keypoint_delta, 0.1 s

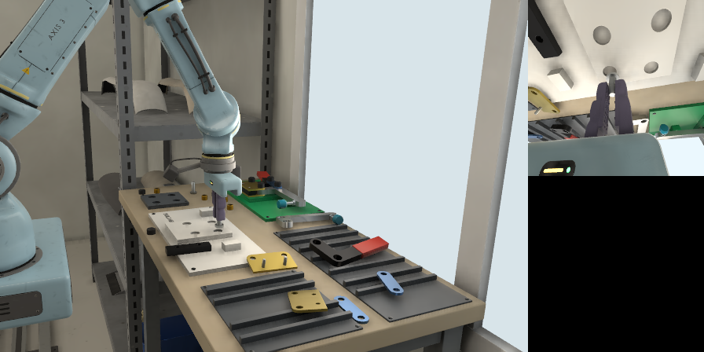R -84 305 927, 1 100 1, -42 0 91, 9. Base. Camera 352, 1 24 97, 100 -3 0

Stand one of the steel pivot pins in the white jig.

R499503498497499508505499492 B500500500
